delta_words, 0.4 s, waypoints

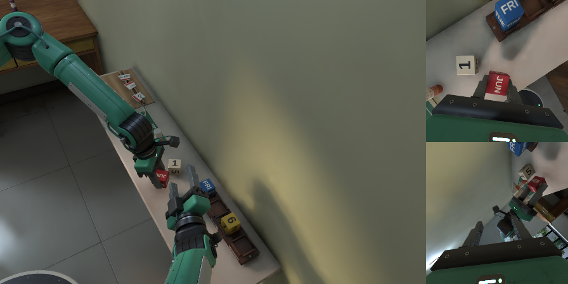R -31 691 499, -19 6 98, -57 80 -16, 66. L -104 852 612, 29 95 -7, -19 -2 -98, 39. Camera 894, 5 74 67, 100 -7 0

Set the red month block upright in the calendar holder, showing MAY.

R right 14 up 6 away 34 tipnear 10 cw 7 tipleft 3 L right 28 up 64 near 5 tipnear 19 tipright 17 close 10
